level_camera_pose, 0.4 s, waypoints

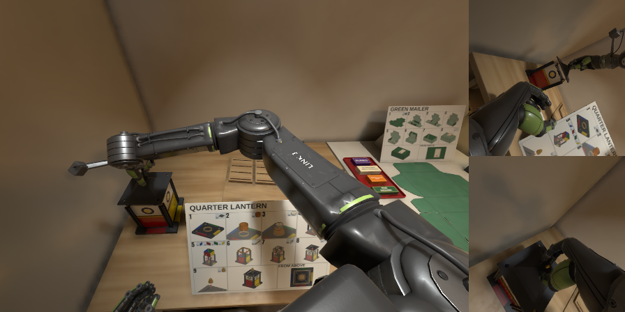R -302 444 382, -2 100 0, -45 -1 89, 20, tips 15 31 124, 24 66 125, 6 67 125, -10 42 56, -22 42 51. L -202 528 95, 62 -8 78, 74 -26 -61, 26, tips 15 -27 124, 21 -67 125, 4 -67 126, -12 -68 122, -27 -70 109. Base. Camera 679, 0 66 75, 100 0 0
R425611345498600500455499589020t500500500i500500500m500500500r500500500l500500500 L450632274562492578574474439026t500500500i500500500m500500500r500500500l500500500 B500500500

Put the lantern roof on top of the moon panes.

R425612345499600502454498589006t501520493i499490497m500489496r499500501l501499501 L449632274562492578575474439025i500500501r500501500
